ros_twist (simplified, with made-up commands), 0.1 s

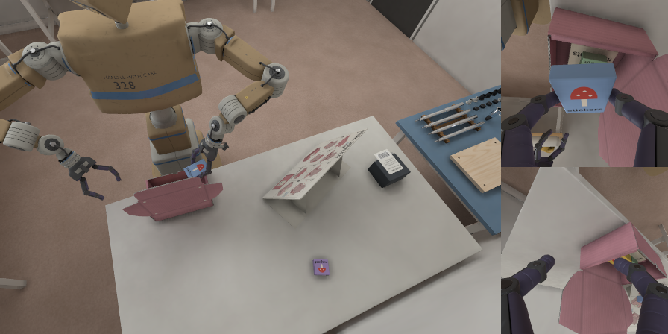R 371 -227 141, 41 42 -81, -71 70 0, 72, tips 0 -45 146, 0 44 147. L 385 115 149, 15 -53 -83, 96 28 -1, 52, tips 0 34 146, 0 -34 146. Base. Camera 892 170 1023, -46 15 -88, 28 96 2

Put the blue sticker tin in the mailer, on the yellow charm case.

right_twist: {linear: {x: 0.000, y: 0.000, z: 0.000}, angular: {x: 0.00, y: 0.00, z: 0.00}}
right_gripper: {position: 0.072}
right_thumb: {thumb_x: 0.000, thumb_y: 0.000, thumb_z: 0.000}
right_index: {index_x: 0.000, index_y: 0.000, index_z: 0.000}
left_twist: {linear: {x: 0.071, y: -0.216, z: -0.060}, angular: {x: 0.00, y: -0.02, z: -0.44}}
left_gripper: {position: 0.037}
left_thumb: {thumb_x: 0.000, thumb_y: 0.000, thumb_z: 0.000}
left_index: {index_x: 0.000, index_y: 0.000, index_z: 0.000}
cmd_vel: {linear: {x: 0.000, y: 0.000}, angular: {z: 0.00}}
